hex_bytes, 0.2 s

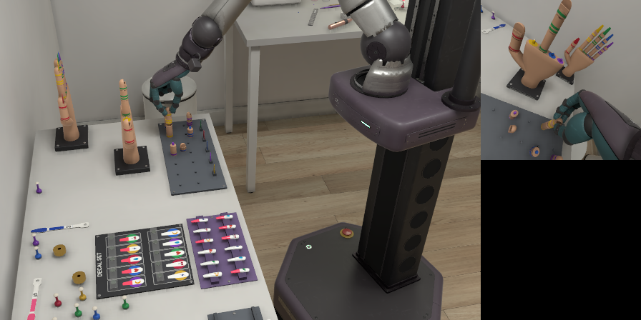R -179 776 1305, 4 100 1, -100 4 -1, 5, tips 14 37 124, 24 57 125, 6 58 125, -10 43 56, -22 41 51. Base. Camera 1629, 1 58 81, 100 -1 0

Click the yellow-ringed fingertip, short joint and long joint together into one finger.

7FD7FA84E7FB8117FFFFF8008008008008008008007F38017F47FF7FD800800800800800800
